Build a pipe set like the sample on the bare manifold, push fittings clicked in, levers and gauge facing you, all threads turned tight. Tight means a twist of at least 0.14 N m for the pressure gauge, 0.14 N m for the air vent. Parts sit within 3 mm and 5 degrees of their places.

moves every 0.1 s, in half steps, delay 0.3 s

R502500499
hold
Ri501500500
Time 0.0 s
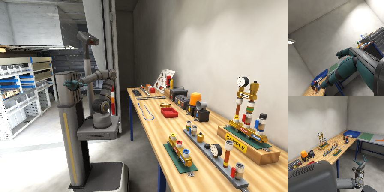C515 R413535442585497448449474418081t513490603i520589604m505590605e432536550

Rm501500500
Ri502500500m502500500
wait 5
R502496499
R502488499e500490500
R502476499e500478500
R504464498e500462500
R504454498e500454500
R504444498e500450500
R502440499e500450500
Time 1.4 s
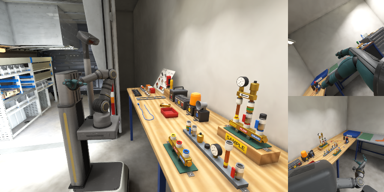C515 R413532442585497448449474418081t513490603i520589604m505590605e432533550

R502442499e500450500
R502444499e500450500
R502450499e500450500
R502450499e500450500
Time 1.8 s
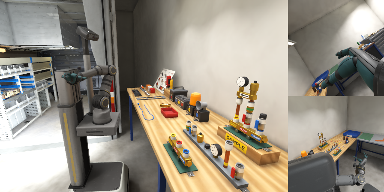C515 R413522442585498448449474418081t513490603i520589604m505590605e432524550

R502452499e500450500
R504450498e500450500
R504452498e500450500
R504450498e500450500
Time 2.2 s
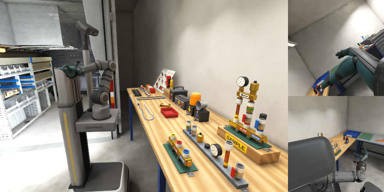C515 R413513442585498448449474418081t513490603i520589604m505590605e432516550

R502452499e500450500
R502450499e500450500
R502450499e500450500
R502450499e500450500
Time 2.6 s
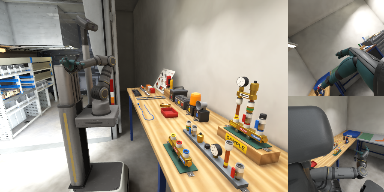C515 R413504442585497448449474418081t513490603i520589604m505590605e432507550

R502450499e500450500
R502450499e500450500
R504450498e500450500
R504450498e500450500
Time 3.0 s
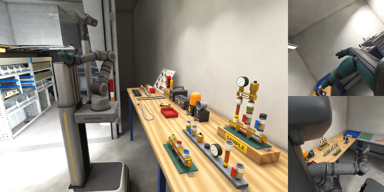C515 R413496442585497448449474418081t513490603i520589604m505590605e432498550

R504452498e500450500
R502456499e500450500
R502466499e499452498
R502478499e499466498
